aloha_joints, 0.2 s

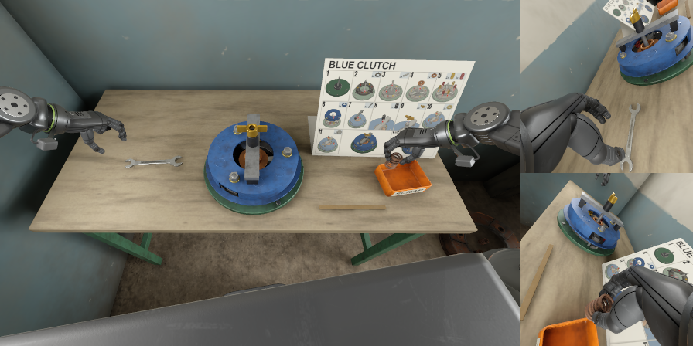R joints 56 89 -81 93 127 -44 -68, 420 -444 945, -1 1 -100, 65 76 0, 22, tips 13 21 104, 20 56 105, 6 57 105, -9 35 48, -18 35 43. L joints 80 64 -93 84 111 -47 -41, 559 316 993, 0 -1 -100, -64 77 0, 47, tips 13 -10 105, 19 -69 105, 6 -69 105, -8 -33 55, -18 -32 50. Torso joints 802. Base. Camera 121 -12 1457, 52 -8 -85, -16 -99 0
[1.398, 1.117, -1.624, 1.470, 1.937, -0.817, -0.717, 0.58, 0.013, -0.010, 0.105, 0.019, -0.069, 0.105, 0.006, -0.069, 0.105, -0.008, -0.033, 0.055, -0.018, -0.032, 0.050, 0.978, 1.554, -1.417, 1.619, 2.211, -0.769, -1.195, 0.28, 0.013, 0.021, 0.104, 0.020, 0.056, 0.105, 0.006, 0.057, 0.105, -0.009, 0.035, 0.048, -0.018, 0.035, 0.043, 0.802, 0.000, 0.000, 0.000]

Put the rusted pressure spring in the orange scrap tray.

[1.398, 1.117, -1.624, 1.470, 1.937, -0.817, -0.718, 0.57, 0.014, -0.010, 0.105, 0.019, -0.069, 0.105, 0.006, -0.069, 0.105, -0.008, -0.033, 0.055, -0.018, -0.032, 0.050, 0.935, 1.533, -1.426, 1.419, 2.369, -0.853, -1.453, 0.09, 0.014, 0.035, 0.100, 0.019, 0.050, 0.103, 0.005, 0.050, 0.102, -0.009, 0.035, 0.047, -0.018, 0.035, 0.043, 0.802, 0.000, 0.000, 0.000]
